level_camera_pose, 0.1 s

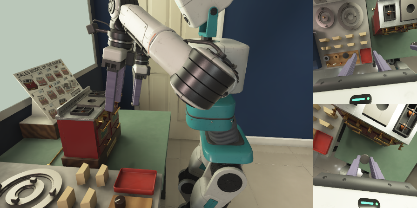R -96 334 848, -16 99 -3, -19 0 98, 35. L -130 228 569, -19 98 2, 11 0 99, 63. Base. Camera 592, 0 38 92, 100 1 0
R476583462484599497481500598035 L467557392481598502511500599063 B500500500

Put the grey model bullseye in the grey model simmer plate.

R466573460483599496473500596025
